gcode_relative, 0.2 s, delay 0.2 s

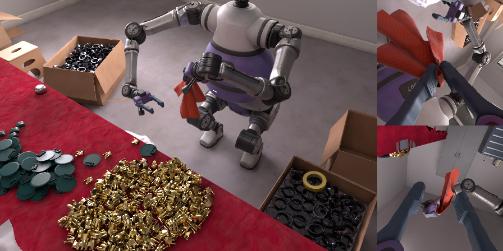R 529 -135 704, 15 98 10, -99 15 1, 48. L 523 56 936, -31 -67 -67, 49 -72 49, 2. Camera 1277 643 1590, -57 -45 -69, -60 80 -2

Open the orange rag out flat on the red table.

T1 G91 G1 X-0.9 Y29.7 Z-4.1 A4.0 B-0.6 C6.8 S47.5
T2 G91 G1 X0.0 Y0.1 Z0.0 A0.0 B0.0 C0.0 S0.2
